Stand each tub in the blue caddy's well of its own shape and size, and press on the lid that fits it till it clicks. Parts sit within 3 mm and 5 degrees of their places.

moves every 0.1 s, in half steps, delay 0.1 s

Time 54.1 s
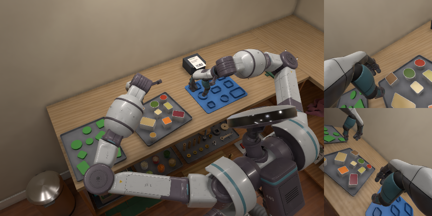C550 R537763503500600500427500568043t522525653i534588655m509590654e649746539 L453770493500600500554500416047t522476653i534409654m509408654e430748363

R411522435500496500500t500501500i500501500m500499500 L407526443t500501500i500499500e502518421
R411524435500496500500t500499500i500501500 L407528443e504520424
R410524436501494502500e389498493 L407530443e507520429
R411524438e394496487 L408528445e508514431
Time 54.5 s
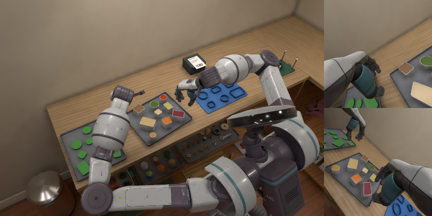C550 R518769489501600500425501566040t521528653i534589655m509588654e624745539 L433776481500600500554499416047t521476653i534409654m509408654e431753347

R413524437499496503500e396498481 L410528444e511510436
R414530436498496501500e395506477 L410534444t500499500e512512440
R414534439500494500500e399508472 L408536445e511512446
R414536439e402510470 L409540446e512510452
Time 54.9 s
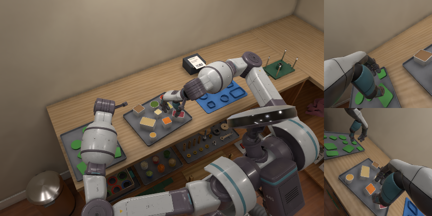C550 R499774475501600500423501564041t521527653i534589655m509589654e601745533 L413782470500600500554500416047t521476653i534408654m509409654e434755334

R417540441499496503500e410514467 L415544448
R422544445499496503500e420520468 L422548452
R440548458 L438552461
R458550472501498502500 L458550475
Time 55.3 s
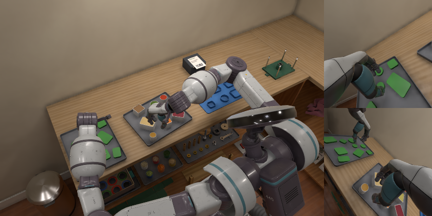C550 R482783463501600500421501561041t521527653i534589655m509589654e583748526 L396792459501600500554499416047t522476653i534408654m509409654e436757326

R480542487 L480540487
R496530498 L496528498498500501500
R502514503 L503514501
hold
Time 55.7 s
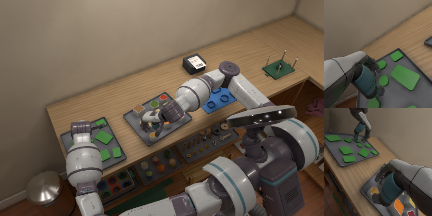C550 R478791460501600500421501561041t521527653i534589655m509589654e581752525 L392800457501600499554499416047t522476653i534408654m509409654e436758325

L499500498
hold
hold
hold
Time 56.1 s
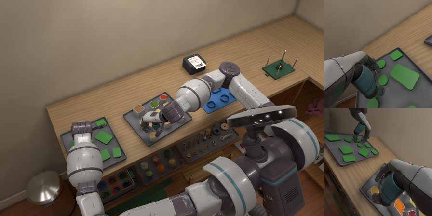C550 R478791460501600500420500561041t521527653i534589655m509589654e581752525 L391800456500600499554499416047t522476653i534408654m509409654e436758324

R501510502 L503508508
R501522502 L503518512
R501536502e504510502 L501528509501502502500
R501542502502500499500e500512500 L499530503
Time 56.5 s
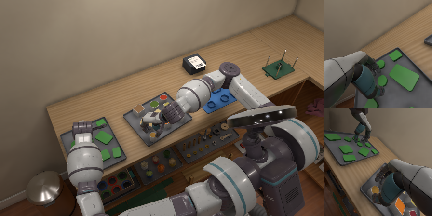C550 R478794461501600500421500561041t521527653i534589655m509589654e582754526 L392803458500600499554499416047t522476653i534408654m509409654e436759325

R502536499 L500526500
R501526497 L502520499
R500512500
L500508500
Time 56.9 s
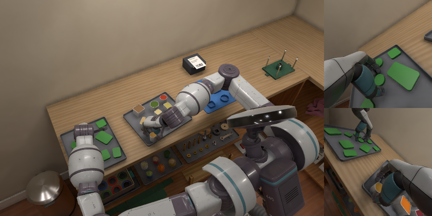C550 R478801461501600501421500561041t521527653i534589655m509589654e581757526 L392807458500600500554500416047t521475653i534408654m509409654e436760325

Lt500501500
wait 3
R497502499
Lt500501501
hold
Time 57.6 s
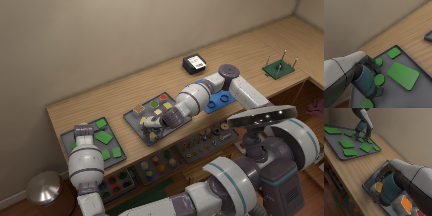C550 R478801461501600501421500561041t521527653i534589655m509589654e581757526 L392807458500600500554500416047t521476653i534408654m509409654e436760325

R498500501 Li500500501
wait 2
L500510500t500496500i500503500m500503501
Lt500492499i500507499m500507500
Lt500489500i500510500m500509500
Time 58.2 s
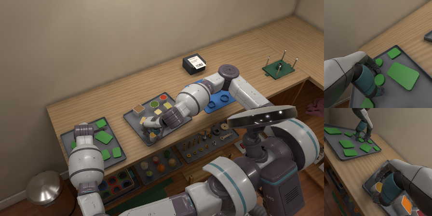C550 R478801461501600501421500561041t521527653i534589655m509589654e581757526 L392807458500600500554500416045t521475654i534409655m509410655e436760325

Lt500487500i500512500m500510500
Lt500486500i500505500m500505500
L497510502t501495499m500501500
Lt501491497i499504498m500501498
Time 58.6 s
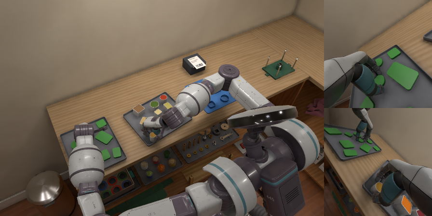C550 R478801460501600501421500561041t521527653i534589655m509589654e581757526 L392806458500600500554500416034t521473655i534417656m509418655e436760325

hold
Rt500501500i500499500m500499500 L498508501m500501499
Rt500504500i500495500m500495500 L498496501
Rt500508500i500492500m500492500 L498482501i500503500
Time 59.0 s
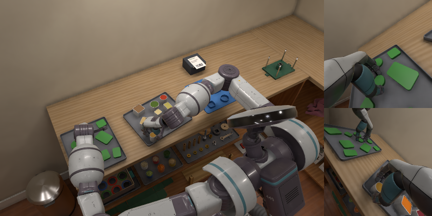C550 R478801461501600501421500561041t521527653i534589655m509589654e581757526 L392807458500600499553499416034t521473654i534418655m509418654e436760325

Rt500510500i500490500m500490500 L501454502
Rt500498500i500489500m500489500 L507432503
Rt500505499i500499499m500498499 L519418512
Rt501520494i499496497m500494496 L530420521e492478524
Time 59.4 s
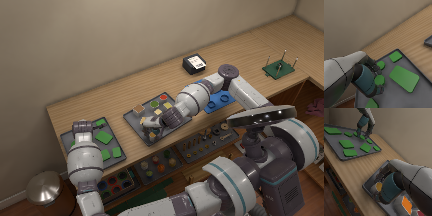C550 R478801461501600501421500561029t522529654i534577655m509579655e581757526 L393796459500600500554500416034t521471653i534417655m509417654e436758327

Rt503535489i498492496m499491494 L548430534e492482529
R501496502t503534488i498487495m499486493 L562446541e491488534
R500480500t502529491i498485496m499484494 L573466548499500498500e490490540
R500464500t501521494i498489497m500487495 L575478552
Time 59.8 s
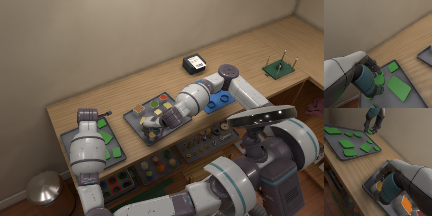C550 R478801461501600501421500561025t522535652i534580654m508582654e581756526 L404782466500600500553500416034t521471653i534417655m509417654e434755334

R501436502 L578488552i499505498m500503499
R506414510e508450502 L578496552
R526416533e536452515 L580500551
R546432558e567470531 L583500552
